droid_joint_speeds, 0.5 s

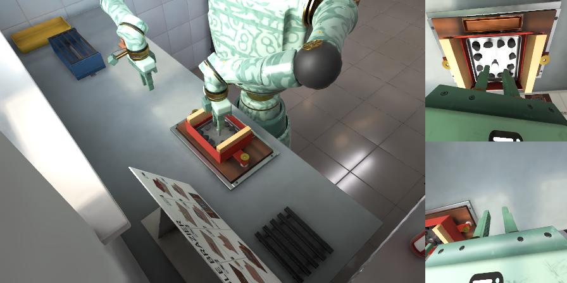R joints 85 55 -84 124 116 -110 116, 403 -223 151, 0 -1 -100, -22 -98 0, 27. L joints 109 21 -118 118 109 -76 88, 376 69 117, 0 0 -100, 48 88 0, 28. Torso joints 310. Base. Camera 865 490 828, -46 -42 -78, -63 78 -5

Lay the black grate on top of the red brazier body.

[0.00, 0.00, 0.00, 0.00, 0.00, 0.00, 0.00, 0.75, 0.10, 0.61, 0.07, 0.05, 0.20, -0.25, -1.10, 0.25, 0.000, 0.000, 0.000, 0.000]
